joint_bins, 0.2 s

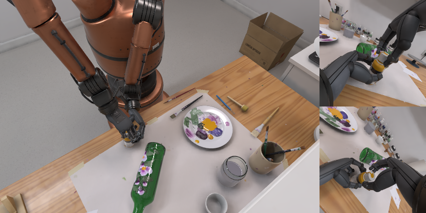R joints 27 52 2 110 -15 -20 -29, 491 -271 845, -1 0 -100, 98 19 -1, 36, tips 13 15 104, 20 64 105, 6 64 105, -8 34 55. L joints -34 112 0 65 15 -67 61, 492 -271 798, 45 -85 -26, -89 -46 0, 28, tips 13 -19 104, 20 -60 105, 6 -60 105, -8 -36 47. Torso joints 203. Camera 841 -376 1490, -47 33 -82, 57 82 0

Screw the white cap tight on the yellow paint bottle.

183 140 192 106 52 188 111 113 128 128 128 128 128 128 128 128 128 128 128 128 128 128 128 128 128 128 128 43 128 128 128 128 128 128 128 128 128 128 128 128 128
